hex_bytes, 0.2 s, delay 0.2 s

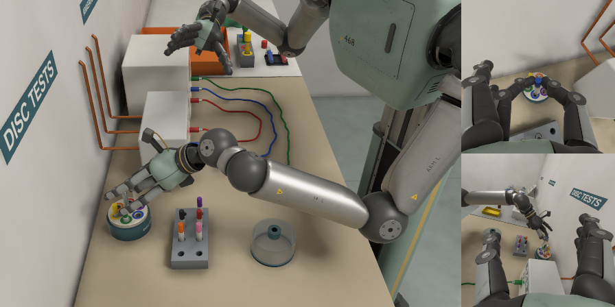R -65 450 950, -9 7 -99, -90 -42 5, 126, tips 0 -75 145, 23 74 147, 0 74 147, -23 74 147. L -200 630 709, -79 57 24, 29 1 96, 6, tips 0 13 144, 23 -79 145, 0 -11 146, -23 -79 145. Base. Camera 790, 1 62 79, 100 -2 0

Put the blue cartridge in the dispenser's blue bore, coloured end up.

8008008008008008000008008008008008008008008008008008008007EF801807800800800FFF800800800800800800800800800800800800800800800
